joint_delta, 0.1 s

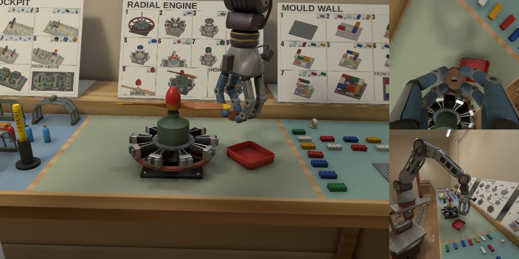R joints -17 43 88 1 49 104, 888 188 91, 0 1 -100, 5 -100 -1, 21, tips 19 -18 146, 18 19 146, -18 20 146, -18 -19 146. Torso joints 393. Base. Camera 390 -319 355, 55 74 -40, 81 -59 2

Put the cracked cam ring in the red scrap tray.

R536486540492474514486t500510496i500484495m500485495r500515495 B500500500
